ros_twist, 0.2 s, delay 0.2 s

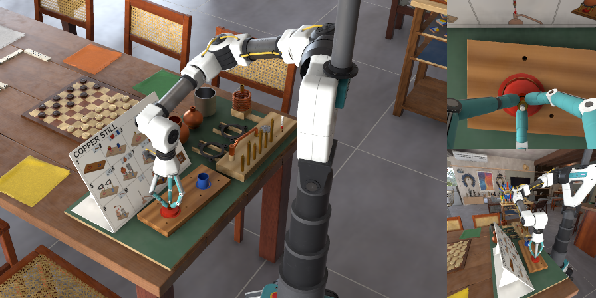R 462 11 69, 0 0 -100, -74 -68 0, 9, tips 0 -10 199, 10 6 199, -10 7 199. Base. Camera -121 1396 1496, 22 -75 -63, -96 -28 0

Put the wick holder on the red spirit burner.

twist: {linear: {x: 0.000, y: 0.000, z: 0.000}, angular: {x: 0.00, y: 0.00, z: 0.00}}
gripper: {position: 0.014}
thumb: {thumb_x: 0.000, thumb_y: -0.009, thumb_z: 0.001}
index: {index_x: 0.011, index_y: 0.004, index_z: 0.002}
middle: {middle_x: -0.010, middle_y: 0.009, middle_z: 0.003}
cmd_vel: {linear: {x: 0.000, y: 0.000}, angular: {z: 0.00}}
